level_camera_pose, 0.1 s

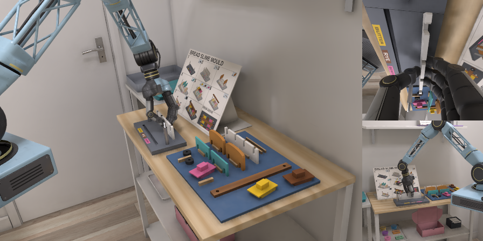R -125 566 1245, 17 96 -24, 92 -7 38, 2, tips 0 -15 175, 30 11 178, 0 10 178, -30 10 178. Camera 633, -4 42 91, 99 11 0
R469642561517596476592493538002t500500500i500500500m500500500r500500500

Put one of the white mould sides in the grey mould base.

R469643561516596477592493538000t500524488i500486494m500487494r500487494
